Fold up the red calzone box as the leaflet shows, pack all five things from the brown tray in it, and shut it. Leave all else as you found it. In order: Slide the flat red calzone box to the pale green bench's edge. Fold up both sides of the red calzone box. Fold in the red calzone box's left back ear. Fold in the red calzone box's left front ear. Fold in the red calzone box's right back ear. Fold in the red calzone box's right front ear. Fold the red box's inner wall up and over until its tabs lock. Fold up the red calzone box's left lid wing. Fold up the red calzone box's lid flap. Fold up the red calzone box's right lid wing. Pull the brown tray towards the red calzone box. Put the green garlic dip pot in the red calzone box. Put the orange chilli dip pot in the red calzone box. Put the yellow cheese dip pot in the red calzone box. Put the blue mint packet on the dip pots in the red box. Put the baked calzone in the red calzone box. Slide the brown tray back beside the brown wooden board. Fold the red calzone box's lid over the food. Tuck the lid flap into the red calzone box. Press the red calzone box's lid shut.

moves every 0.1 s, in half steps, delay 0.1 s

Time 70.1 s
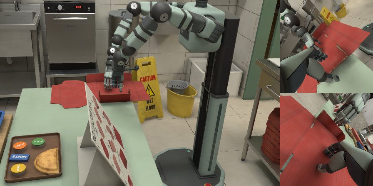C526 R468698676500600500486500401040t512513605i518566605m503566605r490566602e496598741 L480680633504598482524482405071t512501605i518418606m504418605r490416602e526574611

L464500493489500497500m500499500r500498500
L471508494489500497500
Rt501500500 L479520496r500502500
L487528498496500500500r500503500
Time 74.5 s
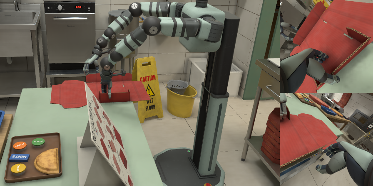C526 R438693705517595474417500444043t512511604i518567605m503567605r489568602e498604760 L467695639508594468523467408064t513501604i519425607m503423605r490424602e518593625

R502506464501496502500
R501500474504490502500
R500498484506484503500
R499496487507480505500
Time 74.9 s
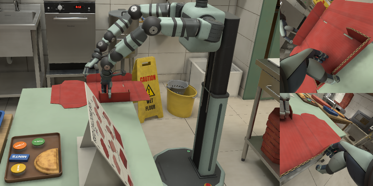C526 R439695699517595476419500441043t512511604i518567605m503567605r489568602e497606755 L467695639508594468523467408064t513501604i519425607m503423605r490424602e518593625

R501498486506480506500i500501500
R502498487506480506500i500501501
R502498487506482506500
R502498487505482504500
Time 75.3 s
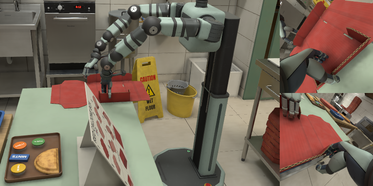C526 R439695697516597483430499429043t512511604i517568605m503567605r489568602e497605751 L467695639508594468523467408064t513501604i519425607m503423605r490424602e518593625

R503498489505482504500
R505500488506480506500
R506500490506480506500
R504498491506482506500
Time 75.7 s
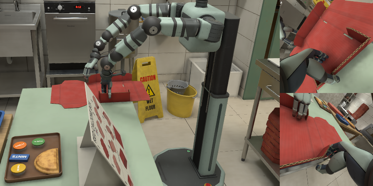C526 R440694695514598488439500421043t512511604i517568606m503567605r489568602e496605749 L467695639508594468523467408064t513501604i519425607m503423605r490424602e518593625

R504498491504482507500i501500499
R507500491504480507500
R508502493503480505500
R507500491503482505500
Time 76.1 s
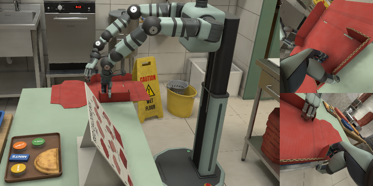C526 R441694694511599493450499413043t512511604i518567605m503567605r489568602e496604746 L467695639508594468523467408064t513501604i519425607m503423605r490424602e518593625

R508502493506482506500i500501500
R506500494504480507500
R506500494504480507500
R507502496504482507500
